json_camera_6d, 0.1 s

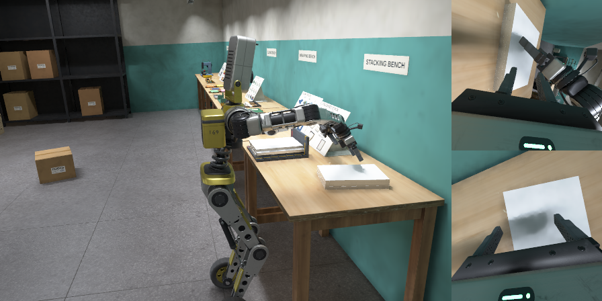R 667 28 1778, 53 83 16, -6 22 -97, 107. L 597 -59 1877, 29 73 -62, -7 -63 -77, 41. Base. Camera 700, -4 -95 -30
{"right": {"position": [0.667, 0.028, 1.778], "rotation": [0.843, -0.511, -0.168, -0.060, 0.221, -0.973], "gripper": 0.107}, "left": {"position": [0.597, -0.059, 1.877], "rotation": [0.955, -0.266, 0.135, -0.068, -0.634, -0.770], "gripper": 0.041}, "base": [0.000, 0.000, 0.000]}

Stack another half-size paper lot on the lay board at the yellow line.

{"right": {"position": [0.667, 0.031, 1.779], "rotation": [0.843, -0.510, -0.168, -0.060, 0.222, -0.973], "gripper": 0.107}, "left": {"position": [0.597, -0.056, 1.878], "rotation": [0.955, -0.266, 0.136, -0.067, -0.634, -0.770], "gripper": 0.041}, "base": [0.000, 0.000, 0.000]}
